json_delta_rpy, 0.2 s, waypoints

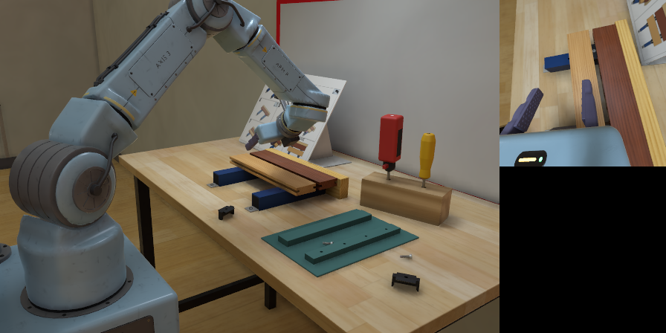R 624 258 135, 4 80 -60, 100 -1 5, 65. Base. Camera -52 -665 431, 52 80 -31, 84 -55 0

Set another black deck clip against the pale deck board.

{"arm": {"position": {"x": -3.2, "y": -0.1, "z": 9.9}, "rotation": {"roll": 0.6, "pitch": 2.6, "yaw": 0.5}}, "base": {"forward": 0.0, "left": 0.1, "turn_left": 0.0}}
